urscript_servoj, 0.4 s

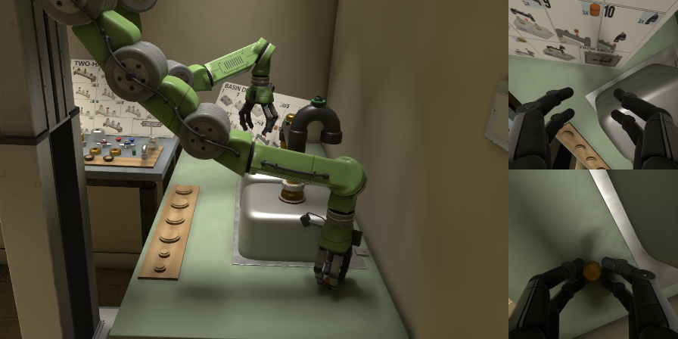R joints 1 36 1 43 151 96 91, 605 -205 23, -1 0 -100, 51 86 0, 25, tips 18 -21 146, 18 20 147, -18 21 147, -18 -21 147. L joints 30 -15 66 58 126 140 -118, 438 404 185, 0 0 -100, 83 -56 0, 58, tips 19 37 146, 18 -37 146, -18 -37 147, -18 37 147. Torso joints 725. Base. Camera 382 -1053 637, 3 92 -38, 100 -1 5
servoj([0.0149, 0.6257, 0.0238, 0.7518, 2.6313, 1.6828, 1.5796]) # right
rq_move(204) # right
set_thumb([0.018, -0.021, 0.146]) # right
set_index([0.018, 0.020, 0.147]) # right
set_middle([-0.018, 0.021, 0.147]) # right
set_ring([-0.018, -0.021, 0.147]) # right
servoj([0.5254, -0.2599, 1.1534, 1.0114, 2.2011, 2.4439, -2.0590]) # left
rq_move(137) # left
set_thumb([0.019, 0.037, 0.146]) # left
set_index([0.018, -0.037, 0.146]) # left
set_middle([-0.018, -0.037, 0.147]) # left
set_ring([-0.018, 0.037, 0.147]) # left
set_torso([0.725])
set_base([0.000, 0.000, 0.0000])

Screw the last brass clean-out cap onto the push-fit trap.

servoj([0.0150, 0.6517, -0.0028, 0.7160, 2.6538, 1.6304, 1.6012]) # right
rq_move(238) # right
set_thumb([0.018, -0.013, 0.146]) # right
set_index([0.018, 0.011, 0.147]) # right
set_middle([-0.018, 0.013, 0.147]) # right
set_ring([-0.018, -0.011, 0.147]) # right
rq_move(138) # left
set_middle([-0.018, -0.038, 0.147]) # left
set_base([0.000, 0.000, 0.0001])
